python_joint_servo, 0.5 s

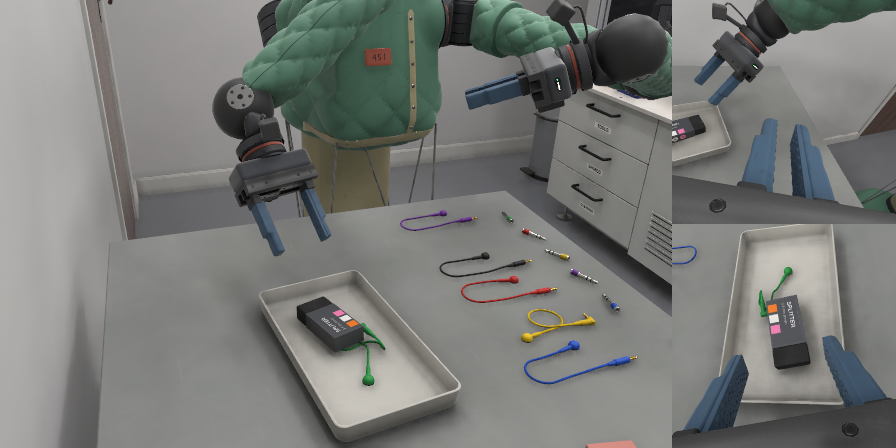R joints 124 -18 128 112 -63 -66 66, 812 -483 119, 70 14 -70, 21 -98 0, 64. L joints 86 14 -71 74 142 -73 115, 802 -211 282, -49 -80 -35, -85 52 1, 13. Torso joints 531. Camera 1529 -729 526, -82 34 -46, 39 92 0
right.servo_j([2.159, -0.308, 2.229, 1.955, -1.099, -1.153, 1.147])
right.gripper.move(0.064)
left.servo_j([1.499, 0.251, -1.242, 1.291, 2.486, -1.270, 2.008])
left.gripper.move(0.013)
torso.move(0.531)

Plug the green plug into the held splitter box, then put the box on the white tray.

finish()
